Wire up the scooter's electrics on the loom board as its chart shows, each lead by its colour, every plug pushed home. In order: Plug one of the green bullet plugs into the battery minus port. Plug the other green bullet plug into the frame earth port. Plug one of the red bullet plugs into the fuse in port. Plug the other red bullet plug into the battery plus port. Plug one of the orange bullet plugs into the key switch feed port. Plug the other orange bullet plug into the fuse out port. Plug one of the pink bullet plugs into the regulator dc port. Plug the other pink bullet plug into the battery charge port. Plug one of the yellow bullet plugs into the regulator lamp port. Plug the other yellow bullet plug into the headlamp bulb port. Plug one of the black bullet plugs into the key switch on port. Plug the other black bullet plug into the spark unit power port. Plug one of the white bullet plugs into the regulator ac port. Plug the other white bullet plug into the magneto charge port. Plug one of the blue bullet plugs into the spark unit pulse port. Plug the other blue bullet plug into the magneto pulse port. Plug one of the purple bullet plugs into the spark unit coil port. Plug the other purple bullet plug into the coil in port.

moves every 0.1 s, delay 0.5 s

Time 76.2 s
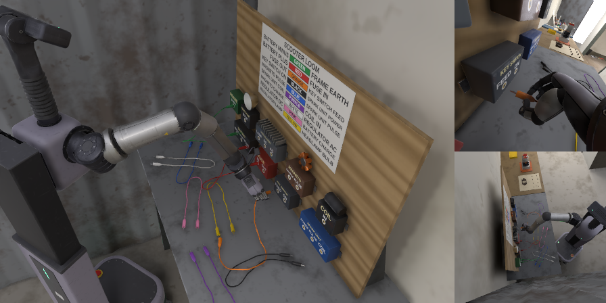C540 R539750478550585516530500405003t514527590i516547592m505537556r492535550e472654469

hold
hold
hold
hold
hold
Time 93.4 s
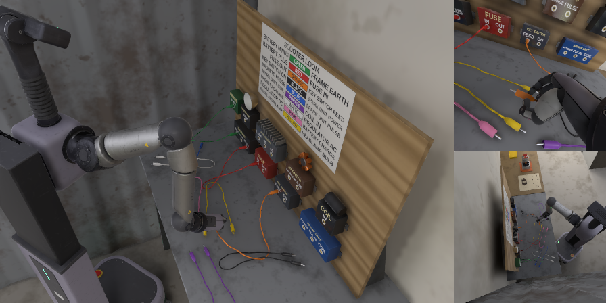C540 R493751452500586551600500500003t514528590i515548592m505537555r491535549e468641439

R512495534500524501500m500500502r500499502
R513496534499525501500
R514497535499525501500
R515498536499525500500
R515499537500525500500i500497499
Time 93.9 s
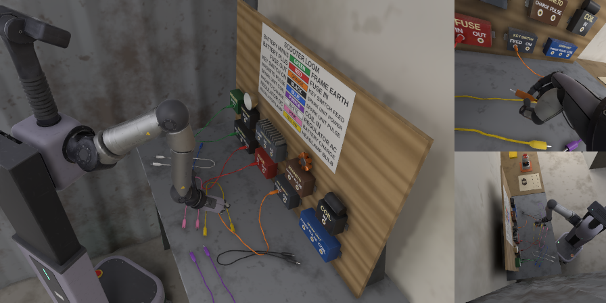C540 R498746465517586547594499467002t514528590i515548591m505537554r491536548e467636449

R517500538500525500500
R518501538500525501500
R521502539500526501500
R525504540500526501500
R529506541500526500500
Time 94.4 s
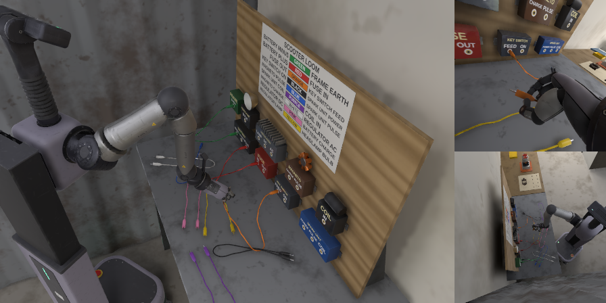C540 R504745478531587539579499439002t514528590i516548592m505537556r491535550e464636465

R534508542500526500500t501503499i501496498
R536509538501523501500t501504499i501495498r500500499
R535508530501518501500i501494497m500500499r500501499
R528506520501512501500t501505498m500500498r500501498
R517503511t501506497i501494496
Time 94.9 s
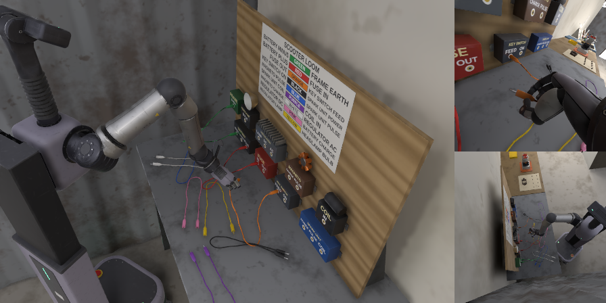C540 R513746492541587526554499416002t514528590i515548592m505537556r491535550e461642481

Rm500500498
Rt501504498i501496497r500500499
Rt501502499i501498499m500500501
Rr500500501
Ri500497499m500500502r500499502
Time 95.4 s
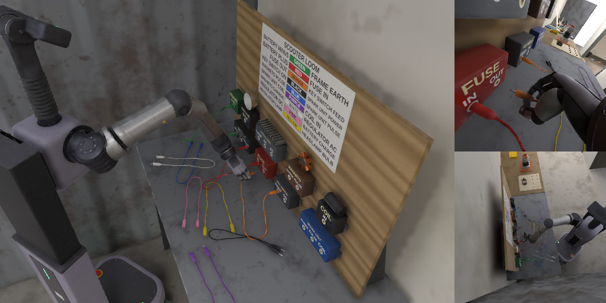C540 R527750504546588514531500405002t514528590i515547592m505537554r491536548e465656486

Rm500500502
hold
hold
hold
R499498499
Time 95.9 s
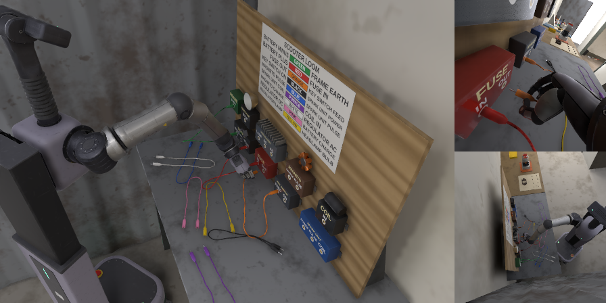C540 R528750505546588514530500405003t515528590i516548592m505537554r491536548e465657486

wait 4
R502500499
R505501499
R507502499
R506501500
R505500501
R504499502
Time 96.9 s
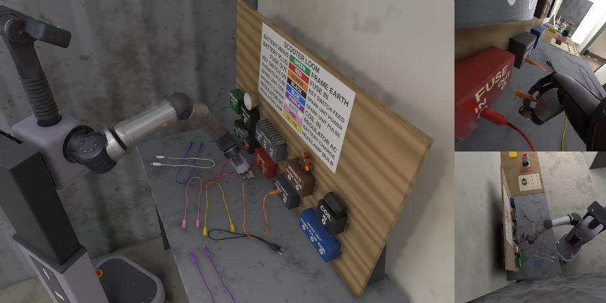C540 R528750505546588514530500405003t515528590i515548592m505537556r491535549e465656486

R504499502
R504499502500500499500
R503497503
R502496504501500499500
hold
